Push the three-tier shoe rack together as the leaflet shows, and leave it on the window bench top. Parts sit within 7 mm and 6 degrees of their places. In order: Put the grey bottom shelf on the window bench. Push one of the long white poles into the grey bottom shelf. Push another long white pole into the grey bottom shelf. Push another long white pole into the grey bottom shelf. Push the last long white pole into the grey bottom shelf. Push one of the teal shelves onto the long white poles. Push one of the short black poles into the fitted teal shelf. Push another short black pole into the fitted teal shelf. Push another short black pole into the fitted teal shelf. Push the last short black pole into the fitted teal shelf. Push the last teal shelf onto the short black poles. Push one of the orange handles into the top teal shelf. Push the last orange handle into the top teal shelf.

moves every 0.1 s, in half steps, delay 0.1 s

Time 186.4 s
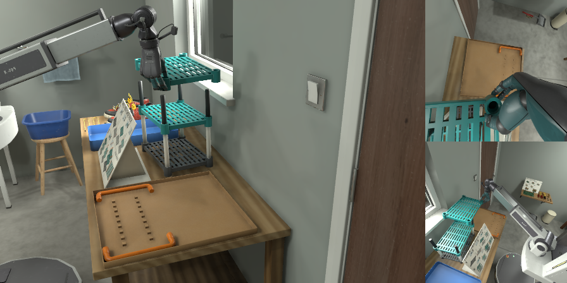C520 R454574591520573565488568427038t514520622i525574623m506573622r492529564l483531557e421526581

R479508606498500498500
R479514600
R483518588500500500500
R485522572t504519495
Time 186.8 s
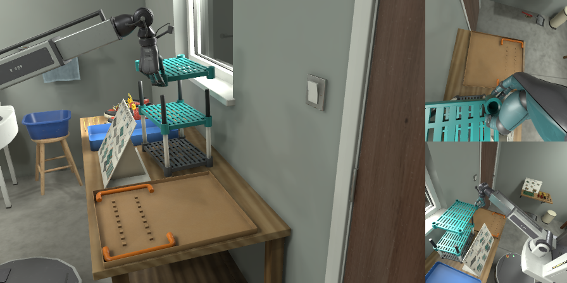C520 R450575612521575563488565425038t514520622i525574623m506573622r492529564l483531557e416528602

R489522558502502500500
R493522540
R496522526
R498518512
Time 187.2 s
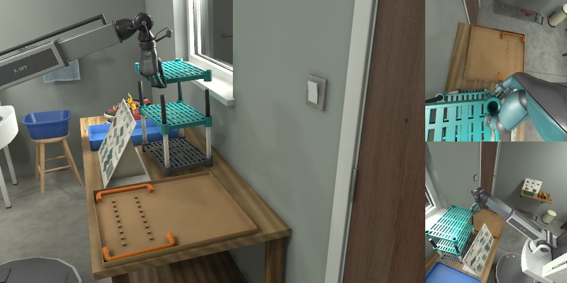C520 R447580627521576561488564424038t514520622i525574623m506573622r492529564l483531557e413532614

R500512502
R500506498
hold
hold
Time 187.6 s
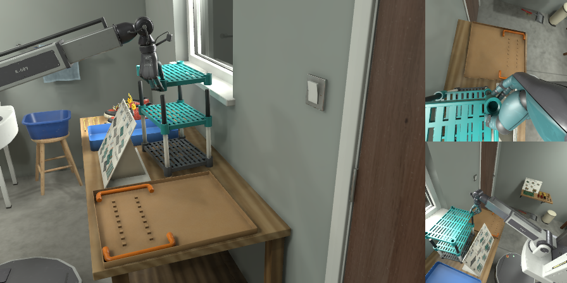C520 R447584630521576561487564424038t515520622i525574623m506573622r492529564l483531557e413535616

hold
hold
hold
hold
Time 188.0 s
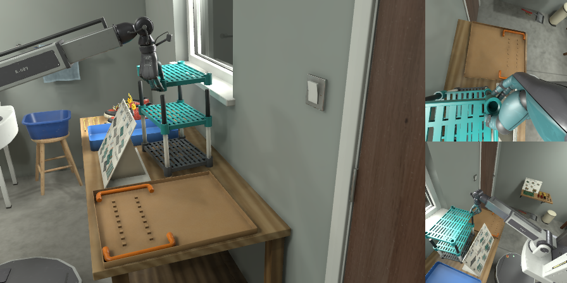C520 R446584630521576561487564424038t515520622i525574623m506573622r492529564l483531557e413535616

R502500496
hold
hold
hold
